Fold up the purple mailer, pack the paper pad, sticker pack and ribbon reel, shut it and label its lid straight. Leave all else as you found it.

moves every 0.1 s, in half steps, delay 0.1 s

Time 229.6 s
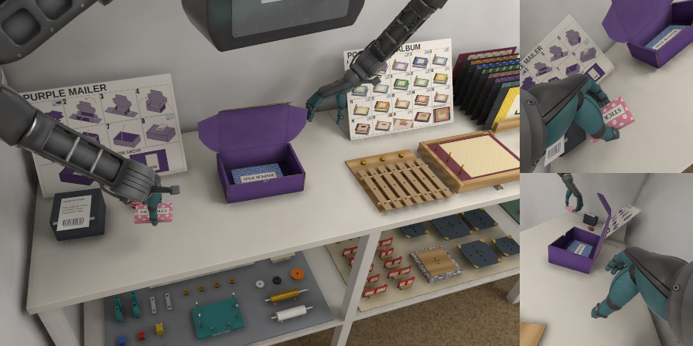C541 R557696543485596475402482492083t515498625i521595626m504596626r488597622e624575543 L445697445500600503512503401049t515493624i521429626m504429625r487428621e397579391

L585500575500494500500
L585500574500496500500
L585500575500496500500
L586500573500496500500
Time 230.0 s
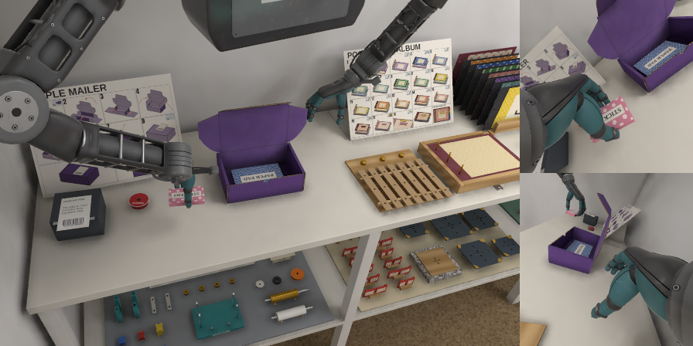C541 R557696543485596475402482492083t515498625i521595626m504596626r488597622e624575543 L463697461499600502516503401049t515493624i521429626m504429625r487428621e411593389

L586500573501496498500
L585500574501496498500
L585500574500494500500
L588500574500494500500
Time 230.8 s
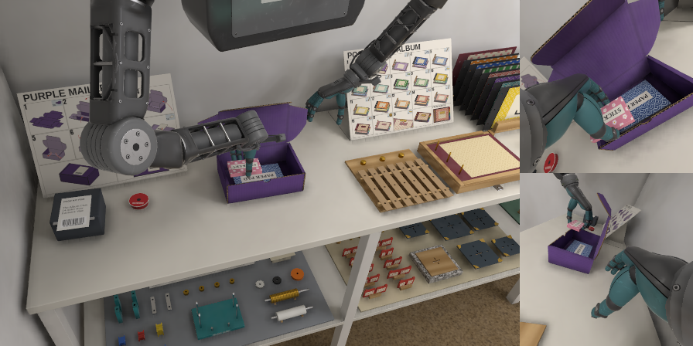C541 R557696543485596475402482492083t515498625i521595626m504596626r488597622e624575543 L497697489499600502523503403049t515493624i521429626m504429625r487428621e443615400

L598502554
L587504546500498500500
L551502527
hold
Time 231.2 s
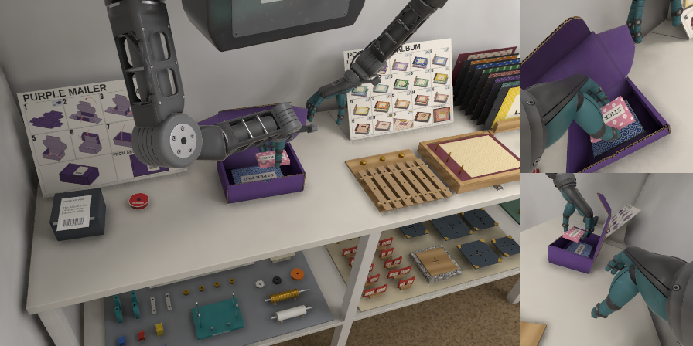C541 R558696543485596475402482492083t515498625i521595626m504596626r488597622e624575543 L517698500499600502525503403049t515493624i521429626m504429626r487428621e463621412

hold
hold
L494514515
L489532526
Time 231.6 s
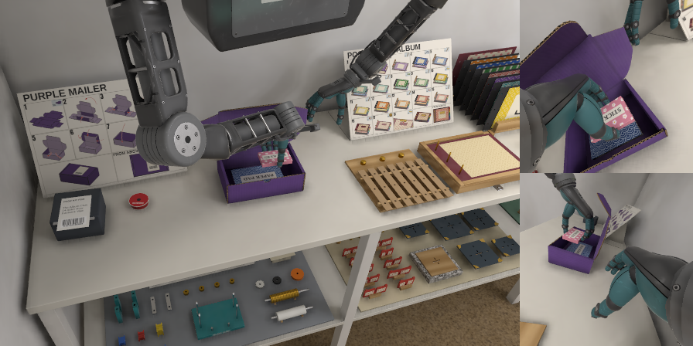C541 R557696543485596475402482492083t515498625i521595626m504596626r488597622e624575543 L516699501499600502525502403049t515493624i521429626m504429626r487428621e463621412

L490548524
L495558509
L499562502
L497560501
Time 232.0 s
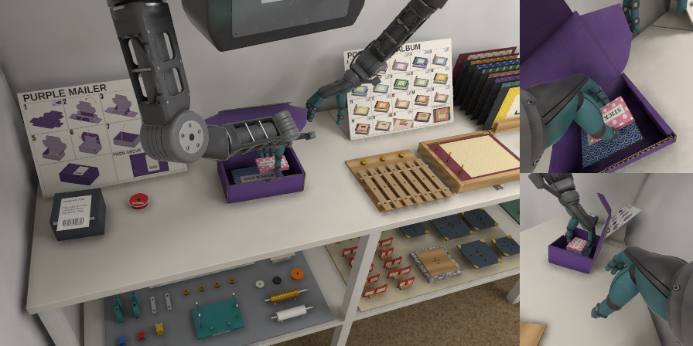C541 R557696543485596475402482492083t515498625i521595626m504596626r488597622e624575543 L515710504499600502525502403049t515493624i521429626m504429626r487428621e463624419

L498548499
L500534500
L500518500
hold
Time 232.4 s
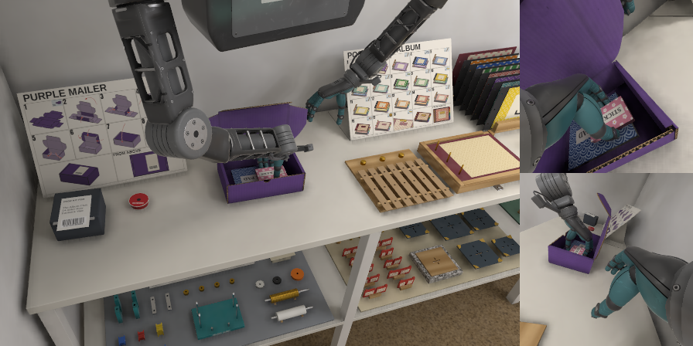C541 R557696543485596475402482492083t515498625i521595626m504596626r488597622e624575543 L515717504500600503525503403049t515494624i521430626m504429625r487428621e464625422

hold
L498508499t501484499i500508498m500504499
Lt500495500i500503500m500501500r500501500
Lt500501500i500499500m500499500r500499500
Lt500503500i500496500m500496500r500496500
Lt500504500i500494500m500494500r500494500
L497506496499500502500t500512500i500475500m500477500r500482500
Lt501513499i500472498m500476499
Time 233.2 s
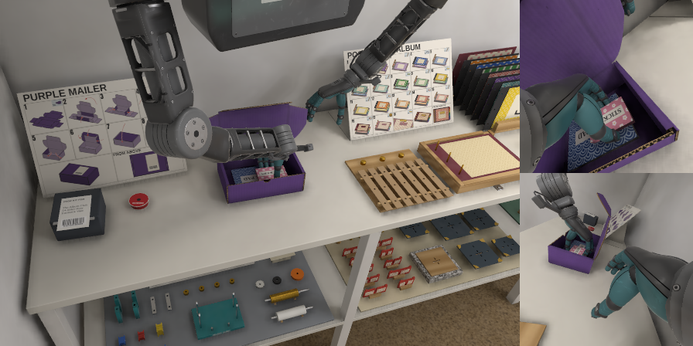C541 R557696543485596475402482492083t515498625i521595626m504596626r488597622e624575543 L515717504500600503525503403055t514497624i521428625m504426625r487425621e464625423

Lt501511499i500473497m500479499r500487500
L497506501t500496500i500490498m500491499
Lt500493501i500504501m500501501
L498500499i500508502m500504501
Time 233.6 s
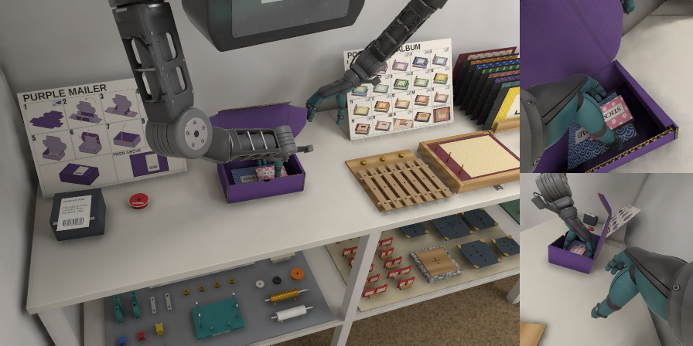C541 R557696543485596475402482492083t515498625i521595626m504596626r488597622e624575543 L515718504499600503525503403092t515508624i521399623m504403625r487408622e464625423

L497490501t500493501i500507502m500505501
L498476499t500493500
L501440498t500499500i500501500m500500499
L499410493t500495501i500504500m500501500
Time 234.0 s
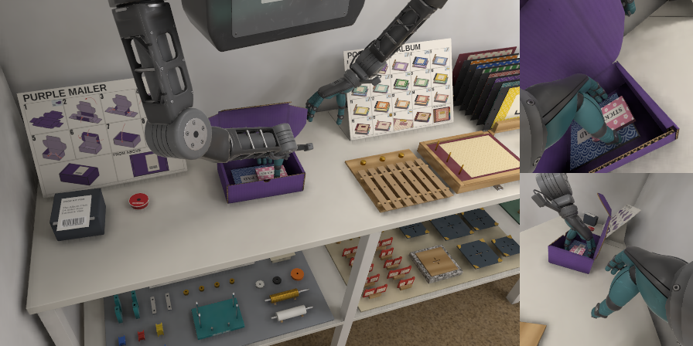C541 R557696543485596475402482492083t515498625i521595626m504596626r488597622e624575543 L515716504499600502525502403078t515501625i521407626m504408626r487408622e464624421

L483408473t500499500i500498500
L461426450t500493500i500501500m500502500
L431454443t500490500i500503500m500503500e430476436
L411480450500500500500t500488500i500506500m500503500
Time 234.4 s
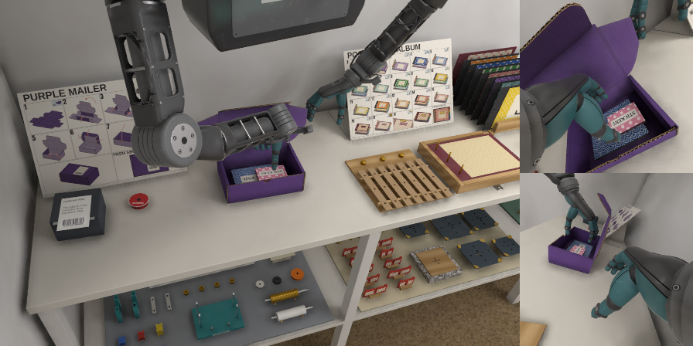C541 R557696543485596475402482492083t515498625i521595626m504596626r488597622e624575543 L509697497499600502525503403072t515496625i521409626m504409625r487408622e455619406

L397496459t500505500i500499500m500498500
L395502463
L393504466
L393504466
